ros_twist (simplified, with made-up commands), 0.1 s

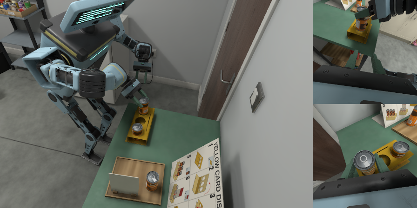R 488 -92 953, 81 -11 -57, -13 -99 0, 53. L 385 80 937, 28 -80 -53, -94 -34 1, 40. Base. Camera 789 -795 1723, -22 67 -71, 92 39 8

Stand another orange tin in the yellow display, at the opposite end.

right_twist: {linear: {x: 0.003, y: 0.002, z: -0.036}, angular: {x: 0.00, y: 0.00, z: 0.00}}
right_gripper: {position: 0.043}
left_twist: {linear: {x: 0.000, y: 0.000, z: 0.000}, angular: {x: 0.00, y: 0.00, z: 0.00}}
left_gripper: {position: 0.040}
cmd_vel: {linear: {x: 0.000, y: 0.000}, angular: {z: 0.00}}
